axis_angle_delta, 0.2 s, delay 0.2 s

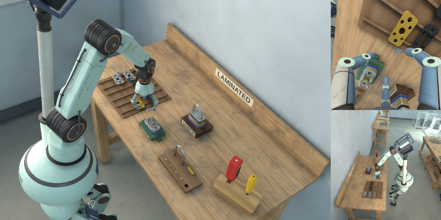R 354 202 76, 0 -1 -100, 98 20 -1, 84, tips 0 -37 147, 49 28 146, -49 28 147. Base. Camera -16 -995 1317, 26 65 -71, 94 -33 5

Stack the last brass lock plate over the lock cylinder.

position: 0.6 6.7 -3.1; rotation: 0.40 -0.34 -0.85 1.0; gripper: 8.4; thumb: 0.0 0.0 0.0; index: 0.0 0.0 0.0; middle: -0.1 0.0 0.0
